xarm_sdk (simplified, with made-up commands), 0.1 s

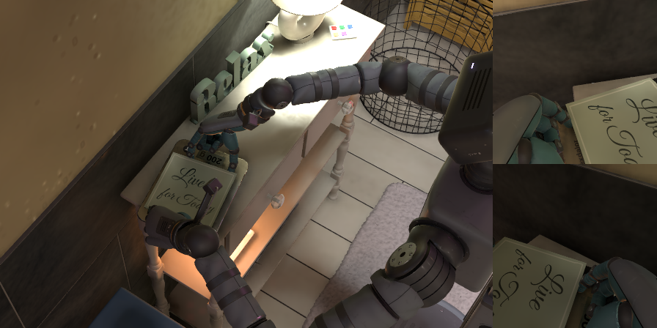R 550 87 33, -10 45 -89, 98 21 -1, 51, tips 13 2 124, 14 91 125, 6 44 73, -10 40 65, -21 39 59. L 528 241 33, 10 -46 -88, -98 -22 0, 51, tips 13 -2 124, 14 -93 126, 6 -44 73, -10 -41 65, -21 -39 59. Camera -16 859 1485, 29 -47 -84, -84 -55 2
right.set_servo_cartesian([549.8, 86.6, 32.6, -179.4, -27.7, 101.7])
right.set_gripper_position(451)
right.move_thumb(13.0, 1.7, 124.1)
right.move_index(14.2, 91.4, 125.1)
right.move_middle(6.2, 43.8, 72.7)
right.move_ring(-9.9, 40.0, 64.6)
right.move_little(-21.3, 39.2, 58.8)
left.set_servo_cartesian([528.2, 240.7, 32.9, 179.7, -28.1, -77.3])
left.set_gripper_position(449)
left.move_thumb(13.2, -2.5, 124.3)
left.move_index(14.3, -92.5, 125.6)
left.move_middle(6.2, -43.8, 72.8)
left.move_ring(-9.7, -40.5, 64.7)
left.move_little(-21.5, -39.3, 58.6)

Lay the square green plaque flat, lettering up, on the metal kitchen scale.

right.set_servo_cartesian([550.3, 81.8, 31.8, -179.6, -27.9, 101.9])
right.set_gripper_position(539)
right.move_thumb(15.1, -7.4, 123.6)
right.move_index(15.3, 100.4, 124.7)
right.move_middle(6.1, 43.8, 73.2)
right.move_ring(-9.9, 39.9, 65.6)
right.move_little(-21.0, 39.2, 58.9)
left.set_servo_cartesian([526.8, 247.4, 32.3, 179.8, -28.2, -77.4])
left.set_gripper_position(535)
left.move_thumb(14.9, 6.6, 123.8)
left.move_index(15.0, -101.0, 125.1)
left.move_middle(6.2, -43.7, 73.4)
left.move_ring(-9.7, -40.6, 64.5)
left.move_little(-20.9, -39.6, 58.8)
